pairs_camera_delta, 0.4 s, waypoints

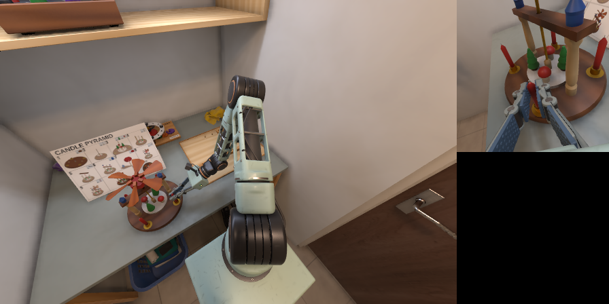R -265 211 743, -79 60 12, -41 -67 61, 12. Base. Camera 789, 0 -67 -74

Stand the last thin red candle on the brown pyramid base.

position x=+0 y=+0 z=+0 rotation rx=+0.0 ry=+0.1 rz=-0.1 grip=+12
